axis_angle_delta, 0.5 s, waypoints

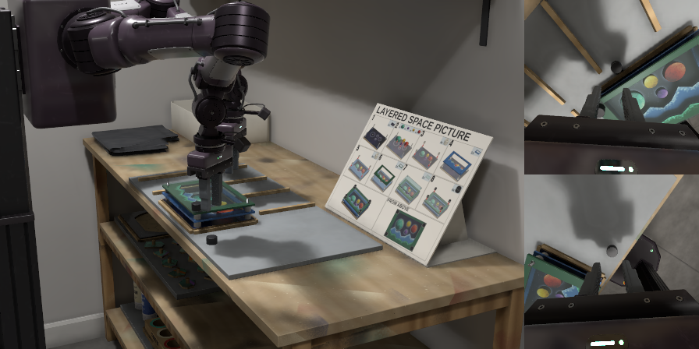R 304 -194 107, 0 0 -100, -81 -58 0, 33. L 458 55 107, -1 0 -100, -66 -75 0, 33. Base. Camera -224 -1583 609, 41 87 -28, 91 -42 0

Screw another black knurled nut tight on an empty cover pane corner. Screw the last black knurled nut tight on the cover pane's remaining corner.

right position: 0.0 -0.2 0.0; rotation: 0.01 0.01 1.00 2.7
left position: 1.1 -2.0 0.0; rotation: 0.00 -0.01 1.00 42.9
base: 0.0 0.0 0.0
